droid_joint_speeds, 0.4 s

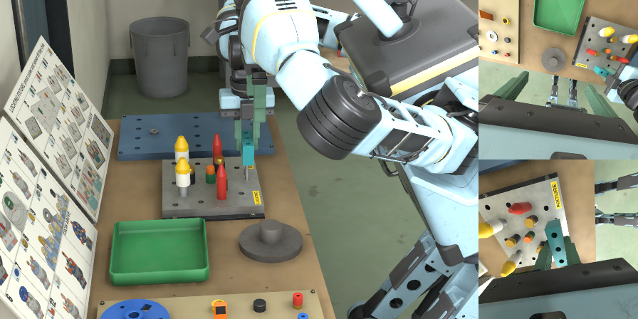R joints 129 22 -91 113 -77 89 1, 398 -41 95, 0 -1 -100, -100 0 0, 24. L joints 143 37 -78 105 -59 110 -104, 401 163 281, 0 0 -100, 0 -100 0, 110. Torso joints 416. Base. Camera 541 1476 855, -7 -88 -46, -100 9 0

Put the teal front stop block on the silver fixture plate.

[-0.04, 0.00, -0.03, 0.02, -0.05, -0.03, 0.01, 1.00, 0.00, 0.00, 0.00, 0.00, 0.00, 0.00, 0.00, 0.00, 0.000, 0.000, 0.000, 0.000]
